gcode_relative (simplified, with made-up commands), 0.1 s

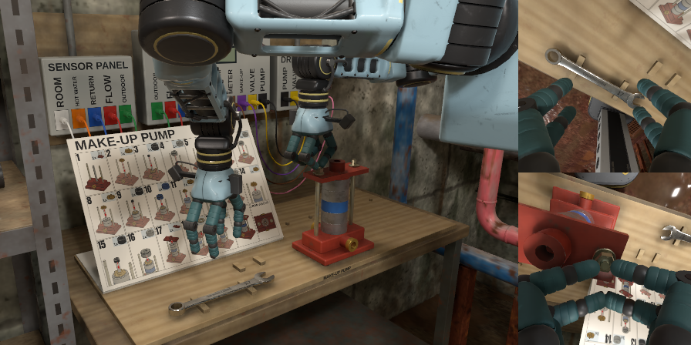R 408 -5 200, 0 1 -100, -4 100 1, 9, tips 19 -12 109, 19 13 109, -19 6 107, -19 -5 107. L 438 238 122, 1 -1 -100, 29 -96 1, 68, tips 18 43 131, 19 -42 131, -19 -42 131, -19 42 131. Base. Camera -110 757 464, 63 -73 -28, -76 -65 0

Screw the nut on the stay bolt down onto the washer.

T1 G91 G1 X-0.5 Y0.1 Z-0.1 A0.0 B0.1 C0.6 S0.0
T1 M100 (thumb) 0.0 -3.9 2.2
T1 M100 (index) 0.0 5.0 3.3
T1 M100 (middle) 0.0 3.8 3.0
T1 M100 (ring) 0.0 -3.7 3.0
T2 G91 G1 X0.0 Y0.0 Z0.0 A0.0 B0.0 C0.0 S68.1
